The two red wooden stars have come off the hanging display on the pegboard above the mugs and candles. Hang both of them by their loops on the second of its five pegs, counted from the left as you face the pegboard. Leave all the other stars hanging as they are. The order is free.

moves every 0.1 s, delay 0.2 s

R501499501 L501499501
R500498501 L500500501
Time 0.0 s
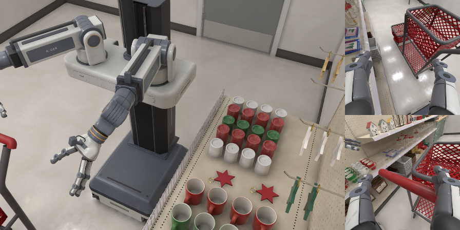C545 R326705452526530408404513477126t500425646i512574647m488574647e331685521 L416702389437557447436501577126t500575645i512426647m488426647e460670445

Re500500500 L500504501e500505500
R500498500e500502500 L500509500e500510500
R501498500e501503500 L501512500e500514500
Re501503500 L501514501e500516500
Re500504500 L501516501e500517500
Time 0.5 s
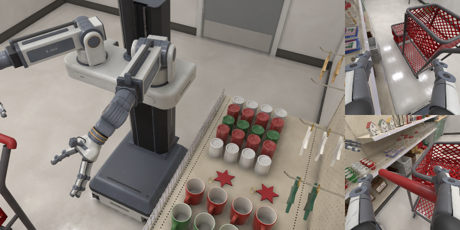C545 R326705452526530408403513477126t500425646i512574647m488574647e331686521 L416705389437557447436501577126t500575645i512426647m488426647e460672445

R501499501e500505500 L500517501e500518500
Re500504500 L500515500e500516500
Re500504500 L500512501e500513500
L501508501
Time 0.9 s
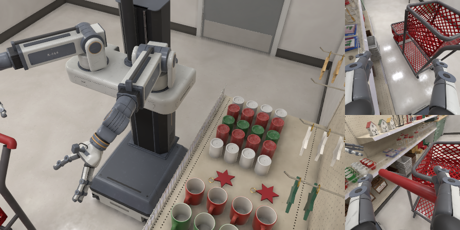C545 R326705452526530408403513477126t500425646i512574647m488574647e332687521 L416712389437557447436501577126t500575645i512426647m488426647e460679445

L501504501
hold
hold
hold
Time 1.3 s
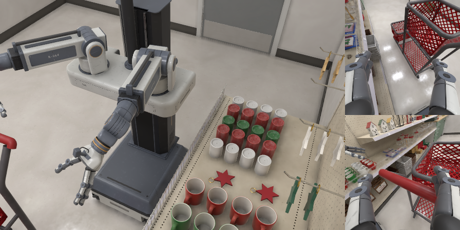C545 R326705452526530408403513477126t500425646i512574647m488574647e331688521 L416716389437557447436501577126t500575645i512426647m488426647e460683445

hold
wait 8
L510500499501499500500t500494500i500506500m500506500
L521502498502497500500t500488500i500512500m500512500
L531504497502496500500t500488500i500512500m500512500
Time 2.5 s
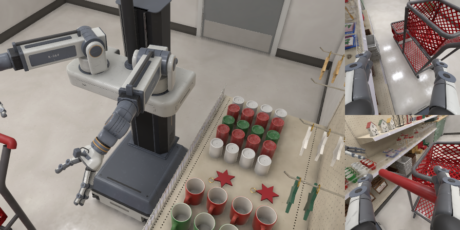C545 R326705452526530408404513477126t500425646i512574647m488574647e331688521 L416716389437557447436501577126t500575645i512426647m488426647e460683445

L537506496503495500500t500490500i500511500m500511500
L544507495504494499500t500493500i500511500m500511500
L549507495504493499500t500495500i500511500m500511500
L552508495504493499500t500495500i500511500m500511500
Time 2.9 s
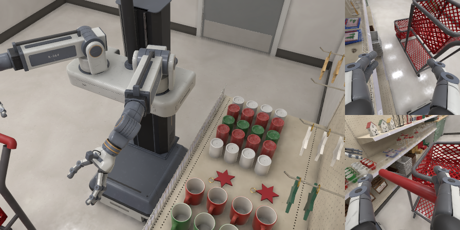C545 R326705452526530408404513477126t500425646i512574647m488574647e331688521 L428718387440559446432498573106t500562646i512439647m488439647e468684445

L553508496504492499500t500494499i500511498m500511498
L553509498503492499500t500492500i500511494m500511494
L552509499503492500500t500492499i500512489m500512489
L552509501503491500500t500491498i500506493m500506493
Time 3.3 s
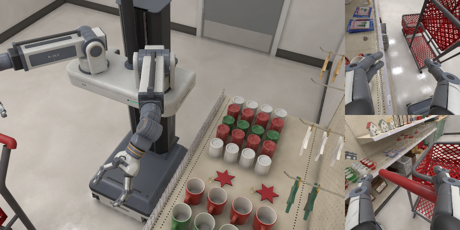C545 R326705452526530408404513477126t500425646i512574647m488574647e331688521 L450722385446563444425495566085t500555646i512452647m488452647e482685444

L553509502503491499500t500491495i500503494m500503494
L553510504503491499500t500491492i500500498m500500498
L552510505502491499500t500492495i500501500m500501500
L552511506502490499500t500491500i500506499m500506499
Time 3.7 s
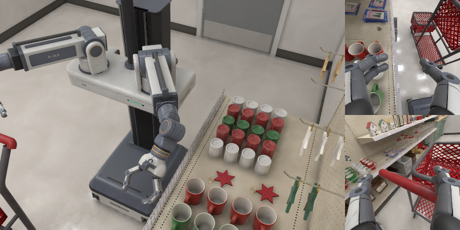C545 R326705452526530408404513477126t500425646i512574647m488574647e331688521 L470726385453565441418492557065t500546644i512464638m488464638e496688446

L552511508502490499500t500500499i500500499m500500499
L552510509502490499500t500499498i500501499m500501499
L551510511502489498500t500495497i500503499m500503499
L550511513501489498500t500501496i500498500m500498500
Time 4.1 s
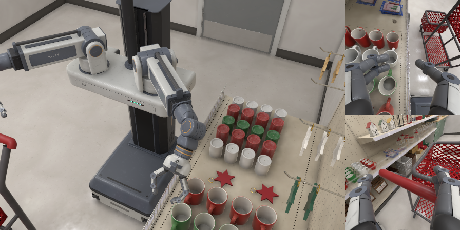C545 R326705452526530408404513477126t500425646i512574647m488574647e331688521 L492731387461567437411491545052t500535640i512466636m488466636e509691449

L550511514501489498500
L550510515501489498500
L550510516501489498500t500502500
L549510518501488498500
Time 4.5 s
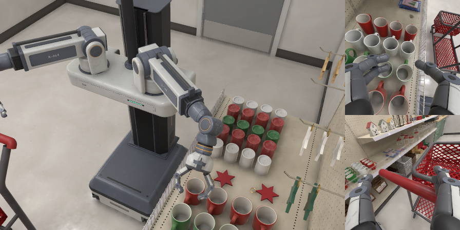C545 R326705452526530408404513477126t500425646i512574647m488574647e331688521 L517736392474569433405492529052t500535635i512466635m488466635e520693455

L549510519501488498500
L548511520501488498500
L548511520501488498500
L547511520500488498500
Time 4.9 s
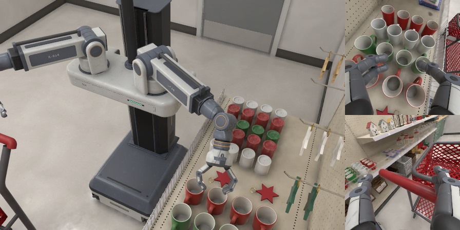C545 R326705452526530408404513477126t500425646i512574647m488574647e331688521 L539741400487571431401494513056t500537635i512464635m488464635e531697461

L547512521500488497500
L546514522501487497500
L546514522501487497500
L546516521501487497500
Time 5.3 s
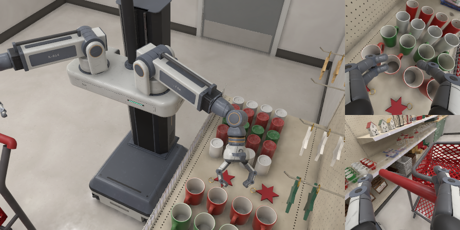C545 R326705452526530408404513477126t500425646i512574647m488574647e331688521 L557746407499571430400496498056t500537635i512464635m488464635e541701468

L545518520501486497500
L543522519501486497500
L542525518501486497500
L540530515502485497500
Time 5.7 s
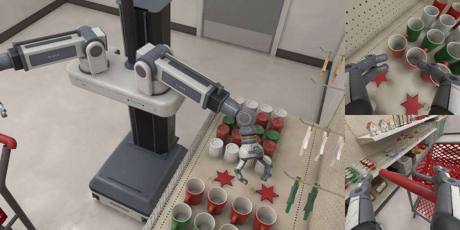C545 R326705452526530408404513477126t500425646i512574647m488574647e331688521 L579754417517571432403500476056t500537635i512464635m488464635e549706473

L536534512502485497500
L530537508501485496500
L523537504501486496500
L515533501501489497500
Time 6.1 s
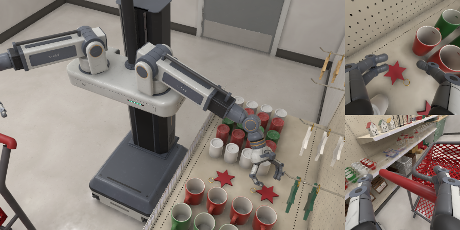C545 R326705452526530408404513477126t500425646i512574647m488574647e331688521 L597767424533572439410505457056t500537635i512464635m488464635e557716474

L509528499500492498500
L504520499500494498500
L501513499500496498500
L500506500500498499500
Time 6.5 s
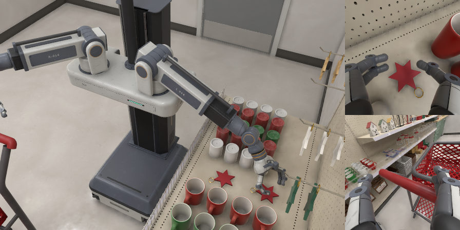C545 R326705452526530408403513477126t500425646i512574647m488574647e331688521 L604780425545571445418508444056t500537635i512464635m488464635e558729471

L500502501500499500500
hold
L500499500
hold
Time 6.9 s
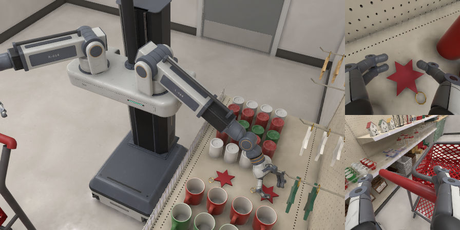C545 R326705452526530408403513477126t500425646i512574647m488574647e331688521 L605785424549569447421510440056t500537635i512464635m488464635e557733470

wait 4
L500498501
hold
hold
hold
L500503499
L500507498500499500500
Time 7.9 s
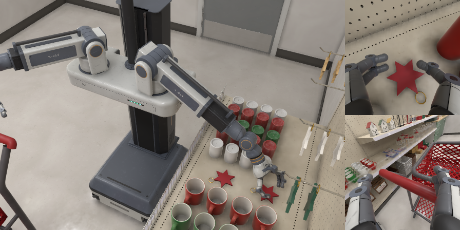C545 R326705452526530408403513477126t500425646i512574647m488574647e331688521 L605785424549569447421510440056t500537635i512464635m488464635e557733470

L501511497
L500513498
L500513499
L500510499
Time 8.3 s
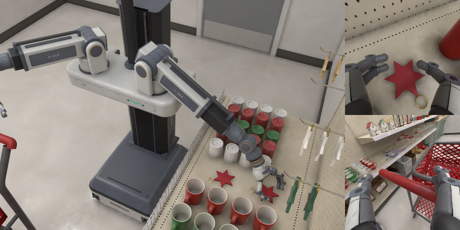C545 R326705452526530408403513477126t500425646i512574647m488574647e331688521 L606789423549569448421510439056t500537635i512464635m488464635e557735469

L500507500
L499505500
hold
hold
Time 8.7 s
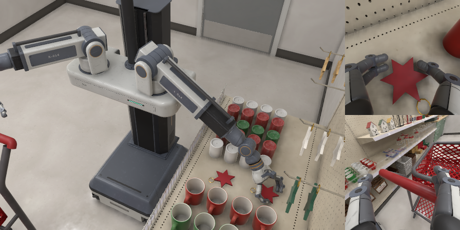C545 R326705452526530408403513477126t500425646i512574647m488574647e331688521 L606793423549569448421510439056t500537635i512464635m488464635e557739468

hold
L500501501t500497497i500505495m500505495
L500503501t500487494i500512495m500513495
L500503500t500488495i500512496
L500502500i500509499m500510499
R500500500 Lt500506503i500502500m500501500
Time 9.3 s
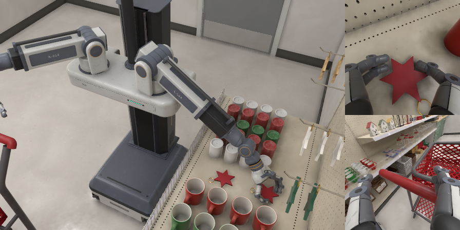C545 R326705452526530408403513477126t500425646i512574647m488574647e331688521 L606794423549569448421510439048t500533633i512469632m488468632e557740468

Lt500500502i500504498m500507498
Lt500490498i500509495m500513495
Lt500480492i500514493m500517493
hold
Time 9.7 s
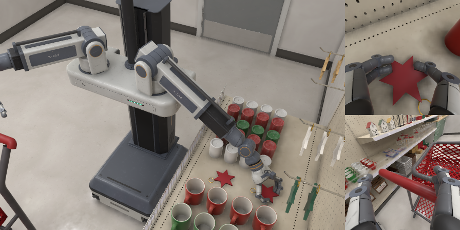C545 R326705452526530408403513477126t500425646i512574647m488574647e331688521 L606794423550569448421510439039t500531632i512477631m488472631e557741468

Lt500481487i500510497m500521493
Lt500484489i500505501m500521494
Lt500487491i500501502m500519495
Lt500490494i500497503m500518495
